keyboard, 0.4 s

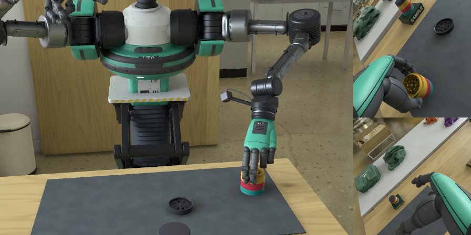R -215 134 1024, 69 52 -50, -67 22 -71, 96, tips 15 -12 123, 24 105 124, 6 106 125, -10 40 66, -22 39 60. L 184 542 994, 1 100 0, 29 0 96, 52, tips 13 -12 124, 24 -78 125, 6 -80 125, -10 -42 56, -22 -42 51. Camera 590, 0 36 93, 100 1 0

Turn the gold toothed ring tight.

L> a1 e30 x15 thumb 1 1 1 index 0 -1 0 ring 0 -1 -1
